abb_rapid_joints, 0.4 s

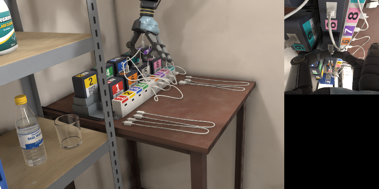R joints 23 71 -11 75 41 46 128, 763 -304 144, 9 30 -95, -99 13 -5, 10, tips 0 -18 158, 30 120 162, 0 15 160, -30 126 156. Torso joints 821. Base. Camera 191 822 484, 43 -82 -37, -90 -43 -9
MoveAbsJ [23.1,71.4,-10.7,74.9,40.8,45.5,128.4], vmax, fine, tool0;
g_MoveTo 9.7;
Set_thumb [0.0,-18.0,157.6];
Set_index [30.3,119.6,161.5];
Set_middle [0.0,15.0,159.6];
Set_ring [-30.3,125.5,156.2];
Set_torso [820.7];
Set_base [0.0,0.0,0.0];

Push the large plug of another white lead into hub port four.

MoveAbsJ [23.1,71.3,-10.7,74.9,40.8,45.6,128.4], vmax, fine, tool0;
g_MoveTo 20.4;
Set_thumb [0.0,-23.2,158.1];
Set_index [30.3,126.4,155.2];
Set_middle [0.0,20.7,159.7];
Set_ring [-30.3,125.2,156.5];
